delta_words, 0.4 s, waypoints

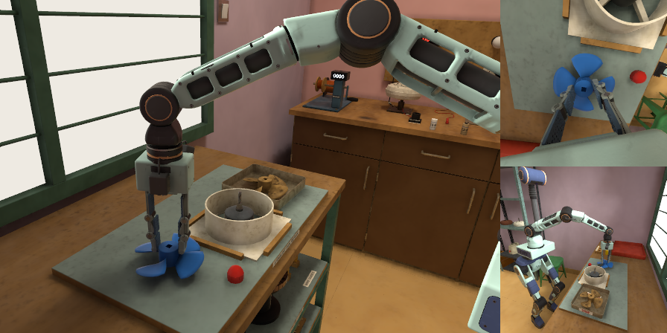R -146 430 626, -1 100 0, 100 1 -7, 40. Base. Camera 510, 2 39 92, 100 -4 0

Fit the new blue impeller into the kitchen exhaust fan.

R right 17 up 90 away 20 close 8 B500500500
